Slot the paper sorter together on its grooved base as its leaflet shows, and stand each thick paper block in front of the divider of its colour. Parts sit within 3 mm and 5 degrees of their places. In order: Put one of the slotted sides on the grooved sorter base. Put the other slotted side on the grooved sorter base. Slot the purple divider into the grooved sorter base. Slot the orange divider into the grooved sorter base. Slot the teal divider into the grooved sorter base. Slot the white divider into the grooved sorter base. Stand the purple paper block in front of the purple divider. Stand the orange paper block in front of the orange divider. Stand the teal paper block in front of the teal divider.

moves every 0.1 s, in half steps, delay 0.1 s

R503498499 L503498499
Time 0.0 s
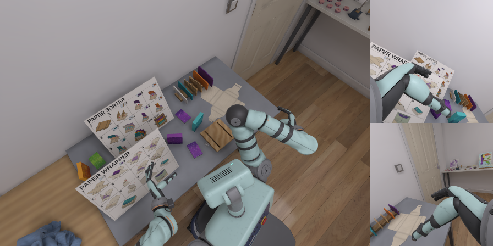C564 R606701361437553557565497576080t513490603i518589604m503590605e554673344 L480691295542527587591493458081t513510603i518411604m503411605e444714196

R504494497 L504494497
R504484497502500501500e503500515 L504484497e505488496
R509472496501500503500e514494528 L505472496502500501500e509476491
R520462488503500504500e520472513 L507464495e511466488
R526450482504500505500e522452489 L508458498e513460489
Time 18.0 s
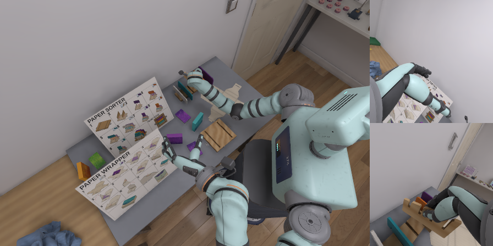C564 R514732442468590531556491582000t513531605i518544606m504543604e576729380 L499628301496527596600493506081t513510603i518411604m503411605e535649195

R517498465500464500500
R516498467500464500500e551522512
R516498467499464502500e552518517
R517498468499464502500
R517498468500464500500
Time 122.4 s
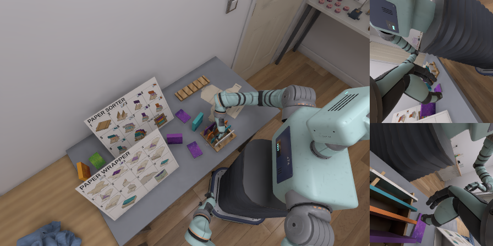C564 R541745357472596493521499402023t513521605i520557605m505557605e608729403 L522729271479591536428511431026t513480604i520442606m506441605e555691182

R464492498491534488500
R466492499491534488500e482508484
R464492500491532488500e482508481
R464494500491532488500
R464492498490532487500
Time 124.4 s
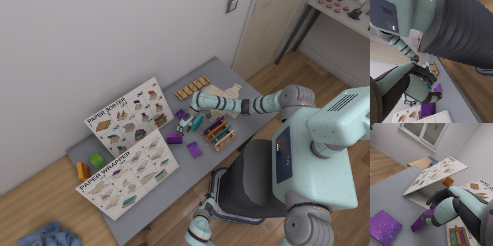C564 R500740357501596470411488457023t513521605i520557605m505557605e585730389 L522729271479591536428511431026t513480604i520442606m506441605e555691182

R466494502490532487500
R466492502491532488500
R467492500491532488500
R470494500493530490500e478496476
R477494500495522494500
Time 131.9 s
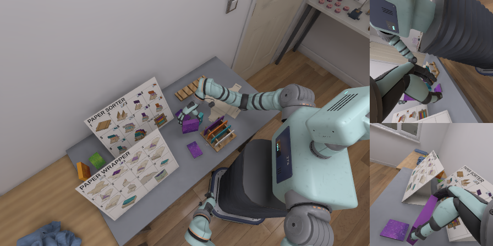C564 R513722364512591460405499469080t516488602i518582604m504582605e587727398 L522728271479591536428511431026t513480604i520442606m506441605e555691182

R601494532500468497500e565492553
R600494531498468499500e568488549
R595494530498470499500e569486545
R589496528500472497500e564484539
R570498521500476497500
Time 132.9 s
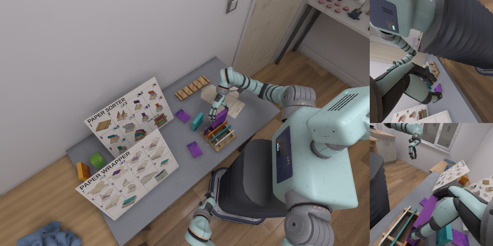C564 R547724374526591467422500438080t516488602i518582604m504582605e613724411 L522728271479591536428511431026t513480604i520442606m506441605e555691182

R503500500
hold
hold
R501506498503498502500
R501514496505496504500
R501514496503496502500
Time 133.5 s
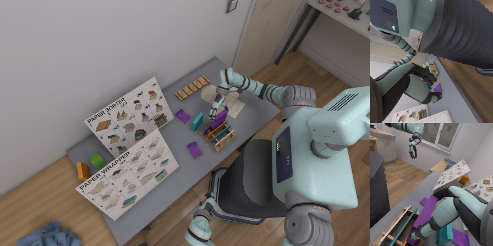C564 R547726373526591468423500437080t516488602i518582604m504582605e613725410 L522728271479591536428511431026t513480604i520442606m506441605e555691182

R500512500
R499510504e501512486
R498506506e497510488
R498508506e500506493
R499514502
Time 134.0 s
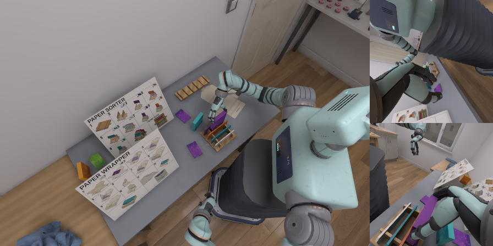C564 R546730374526592470423500436080t516488602i518582604m504582605e613727407 L522728271479591536428511431026t513480604i520442606m506441605e555691182

R501524498
R503534500
R504538498
R504538498
R503538500e510522464
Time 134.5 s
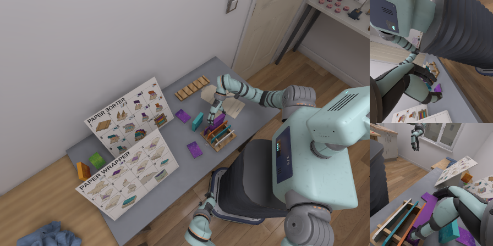C564 R546739374526592469423500436080t516488602i518582604m504582605e616732401 L522728271479591536428511431026t513480604i520442606m506441605e555691182

R503536500
R501528498
R501518498
R502512501
R502506501
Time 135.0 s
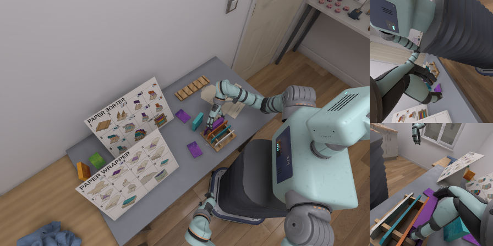C564 R546748374526592469423500436080t516488602i518582604m504582605e617735394 L522728271479591536428511431026t513480604i520442606m506441605e555691182

R503502500
hold
hold
Rt498508501i500490501m500489499
R502502501t499503500i500496500m500496500
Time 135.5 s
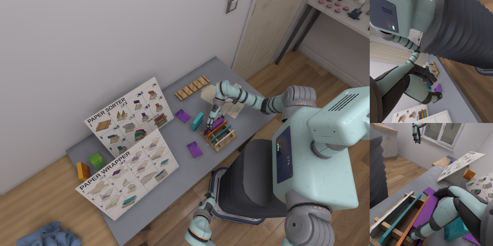C564 R546748374526592469423500436080t516488602i518583604m504582605e618735394 L522729271479591536428511431026t513480604i520442606m506441605e555691183

Rt500499500i500501500m500501500
R503498500t500498499i500501500
Rt500498499i500502500m500502500
R501496498t500499499i500502500m500502500
R500492500t499495498i500506500m500507500
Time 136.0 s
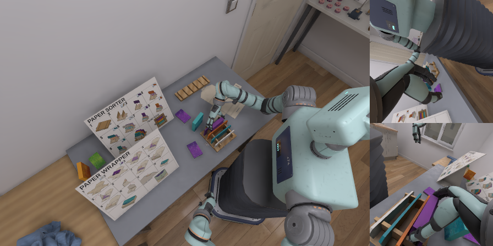C564 R546748374526592470423500436080t517485601i519585604m504585605e618735394 L522729271479591536428511431026t513480604i520442606m506441605e555691183

R502488501t498488493i499515494m500515495
R503476500t496489493i499513493m500514494
R503460500t496494495e493490520
R503444500t498500499m500504497
R503434500t500503502
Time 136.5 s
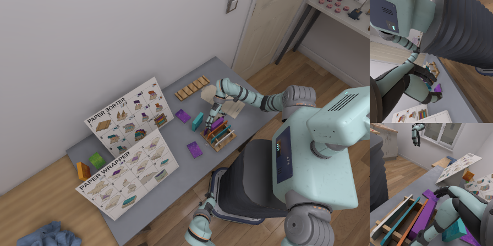C564 R546740374526592470423500436080t513474594i518600598m504600599e616732400 L522728271479591536428511431026t513480604i520442606m506441605e555691182

R503442500t500504503
R502456501
R502470501e490492513
R503480500e492498504
R501486498e496496505
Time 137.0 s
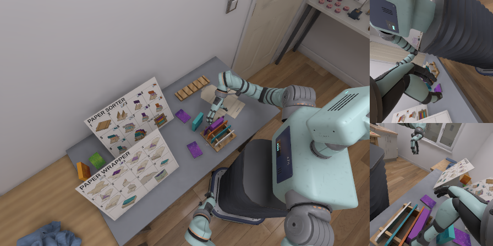C564 R546729374526592470423500436080t512478597i518600597m504601599e613727407 L522729271479591536428511431026t513480604i520442606m506441605e555692182

R501490498e498496506
hold
hold
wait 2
E507500
E528498
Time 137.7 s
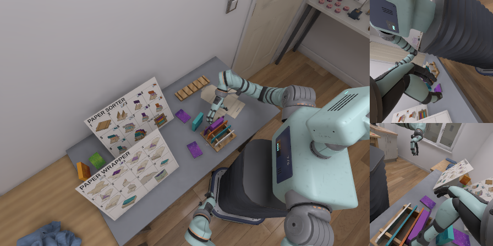C564 R546729374526592470423500436080t512478597i518600597m504601599e613727408 L522728271479591536428511431026t513480604i520442606m506441605e555691182

E559496
E592494
E620492
E636491
E641491
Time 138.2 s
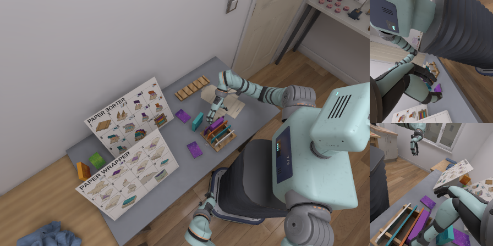C564 R546729374526592470423500436080t512478597i518600597m504601599e613727408 L522728271479591536428511431026t513480604i520442606m506441605e555691182

E633491
E612493
E581495
hold
hold
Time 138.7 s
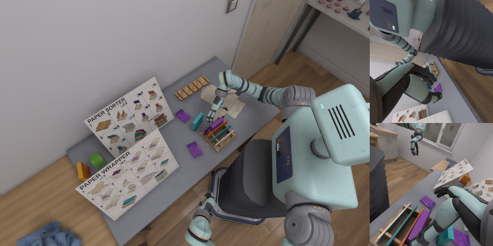C564 R546729374526592470423500436080t512478597i518600597m504601599e613727408 L522728271479591536428511431026t513480604i520442606m506441605e555691182

hold
hold
hold
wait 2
B500501499
B500504495
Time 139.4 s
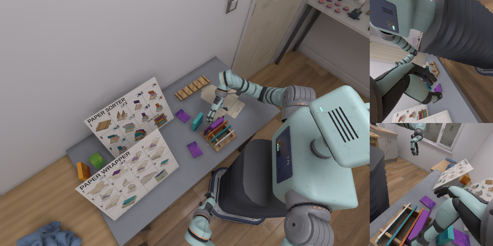C564 R546729374526592470423500436080t512478597i518600597m504601599e613727408 L522728271479591536428511431026t513480604i520442606m506441605e554691182

R502496500 B501509487
B502515478
B502521470
B502527463
B503532456
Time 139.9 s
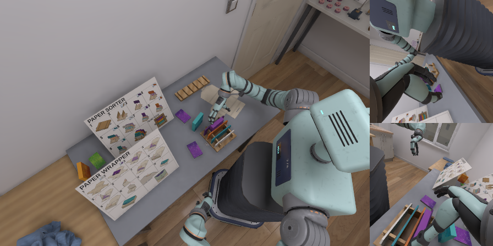C564 R550729372523592467419500442080t512478597i518600597m504601599e620727398 L518728271482591538423511437026t513480604i520442606m506441605e541691179

B504536448
B505540442
B506545437
B506548432
B507551427
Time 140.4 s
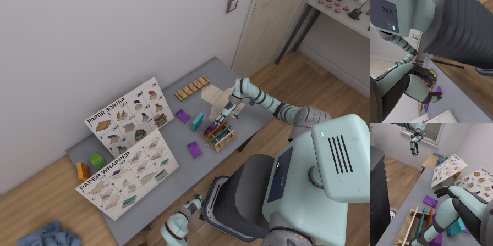C564 R559729362516592463408500461080t512478597i518600597m504601599e634727372 L506728271490591541411510455026t513480604i520442606m506441605e507692177

B507554424
B507555422
B508556420
B508557419
B508557419
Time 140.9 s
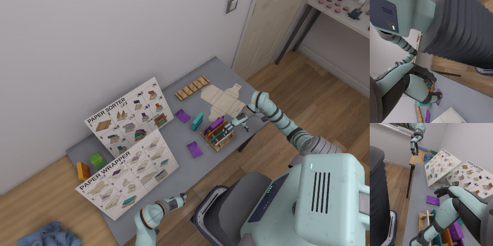C564 R568728346504592460400500490080t512478597i518600597m504601599e642727333 L490728275503591542402511484026t513480604i520442606m506441605e462692185

B508556420
B508555422
B507553424
B507551428
B506548432
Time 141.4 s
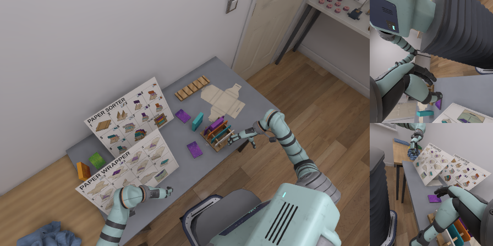C564 R571728329492592461402500520080t512478597i518600597m504601599e638727295 L475729284515591539402511514026t513480604i520442606m506441605e423692206

B505544437
B505540443
B504536449
B503532456
B503527463
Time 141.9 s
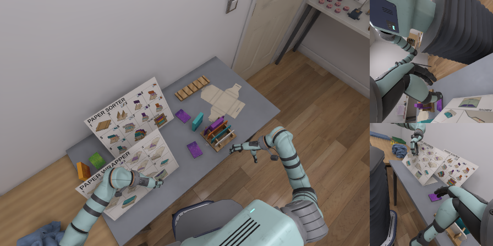C564 R570728316484592464409500542080t512478597i518600597m504601599e629727269 L466729294524591535407511535026t513480604i520442606m506441605e399692228

B502521470
B501515478
B501509487
hold
hold
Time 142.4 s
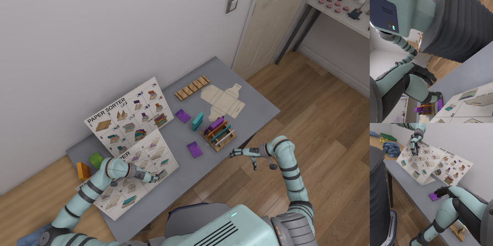C564 R569728311481592465413501549080t512478597i518600597m504601599e624727260 L464729298527591532411511543026t513480604i520442606m506441605e393692237

hold
hold
hold
hold
L499478497
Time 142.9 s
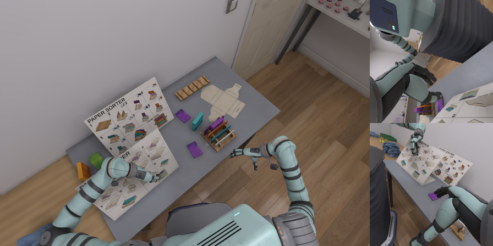C564 R569728311481592465413500549080t512478597i518600597m504601599e624726261 L464728298527591532410511543026t513480604i520442606m506441605e393691236

L501452498
L503426499
L501408498
L488402497498492496500
L475406499492484493500
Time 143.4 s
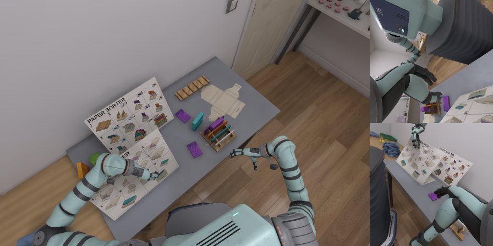C564 R569728312481592465413500549080t512478597i518600597m504601599e624726261 L464711298526591533410511542026t513480604i520442606m506441605e390682238

L461430500489478491500
L451458501487472490500
L446480501485468489500
L446490501486468487500
L446494501486468487500e499498455
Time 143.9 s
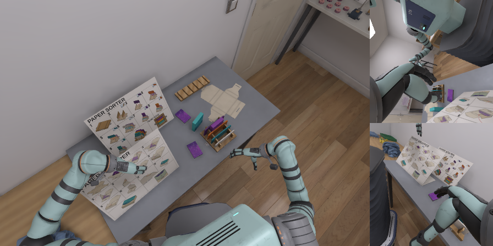C564 R569728311481592465413500549080t512478597i518600597m504601599e624727261 L451698299526592528404522517026t513480604i520442606m506441605e388675227

L447498499485468489500
L447498499485468489500
L448498502485470489500
L448498502485470489500
L446498501484468491500
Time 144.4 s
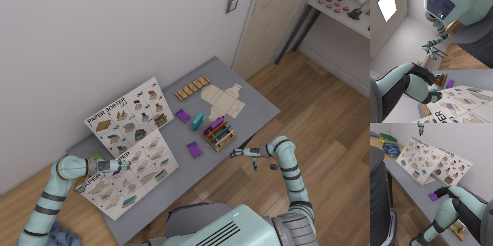C564 R569728311481592465413500549080t512478597i518600597m504601599e624726261 L436698300529593524407533484026t513480604i520442606m506441605e388674218

L447498499486468492500
L449496500487468490500
L449496500485468489500
L447498499485468489500
L447498499487468490500
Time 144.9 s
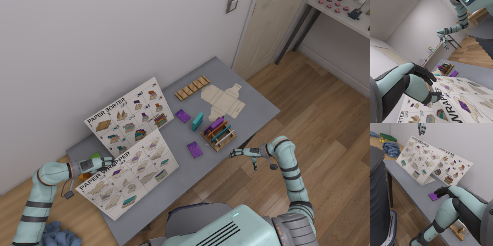C564 R569728311481592465413500549080t512478597i518600597m504601599e624726261 L421698301532593519421537452026t513480604i520442606m506441605e388672211

L448496502487470490500e502500489
L448496502485470489500e502498489
L449498500485468489500e502496489
L449496500484468491500e502490489
L449498500484468491500
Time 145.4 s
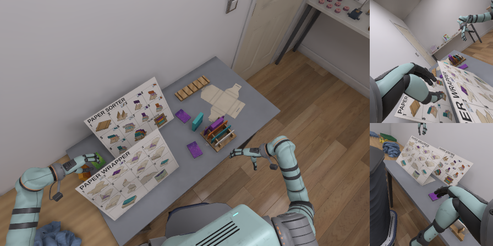C564 R569728311481592465413500549080t512478597i518600597m504601599e624727261 L406698302536592516443536426026t513480604i520442606m506441605e389671208

L449496500487468490500
L447496499487468490500
L447498499485468489500
L449498500485468489500
L448498502485468489500
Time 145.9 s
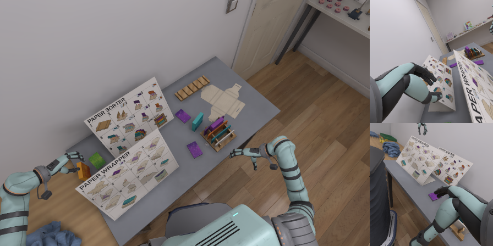C564 R569728311481592465413500549080t512478597i518600597m504601599e624727261 L391698303541590515472528408026t513480604i520442606m506441605e389668207

L448496502486468492500
L449496500486470492500
L447498499485470489500
L447498499485468489500
L449500500487468490500
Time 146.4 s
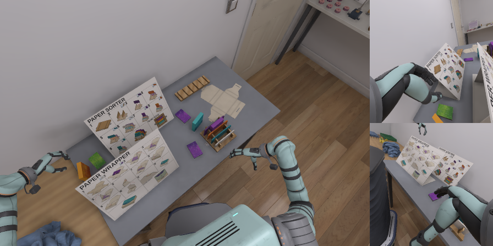C564 R569728311481592465413500549080t512478597i518600597m504601599e624727261 L376698304546588515503515401026t513480604i520442606m506441605e388662210

L450510503487468490500
L453524505486468492500
L466554506488474493500e495530516
L482582508491482495500
L498594511497490498500
